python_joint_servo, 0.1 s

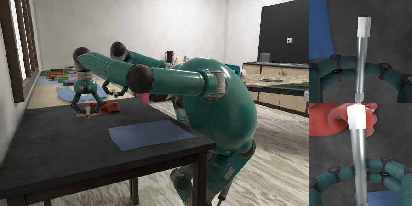R joints 130 66 -70 117 104 -96 -97, 456 -114 949, 13 -1 -99, -99 3 -13, 14, tips 0 -17 128, 12 15 130, -12 15 130. L joints 122 49 -65 78 -84 104 57, 585 96 924, -1 0 -100, 100 -1 -1, 11, tips 0 14 128, 12 -14 129, -12 -14 129. Torso joints 335. Base. Camera 555 1057 1188, -25 -94 -24, -97 26 -2
right.servo_j([2.273, 1.144, -1.223, 2.042, 1.821, -1.675, -1.684])
right.gripper.move(0.014)
right.move_thumb(0.000, -0.017, 0.128)
right.move_index(0.012, 0.015, 0.130)
right.move_middle(-0.012, 0.015, 0.130)
left.servo_j([2.129, 0.855, -1.137, 1.363, -1.473, 1.811, 0.993])
left.gripper.move(0.011)
left.move_thumb(0.000, 0.014, 0.128)
left.move_index(0.012, -0.014, 0.129)
left.move_middle(-0.012, -0.014, 0.129)
torso.move(0.335)
base.move(0.000, 0.000, 0.000)

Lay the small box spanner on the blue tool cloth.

right.servo_j([2.275, 1.144, -1.221, 2.048, 1.816, -1.675, -1.686])
right.gripper.move(0.000)
right.move_thumb(0.000, -0.003, 0.119)
right.move_index(0.012, 0.005, 0.125)
right.move_middle(-0.012, 0.005, 0.125)
left.servo_j([2.128, 0.859, -1.136, 1.368, -1.472, 1.810, 0.994])
left.gripper.move(0.000)
left.move_thumb(0.000, -0.001, 0.118)
left.move_index(0.012, -0.003, 0.125)
left.move_middle(-0.012, -0.003, 0.125)
base.move(-0.029, 0.021, 0.028)
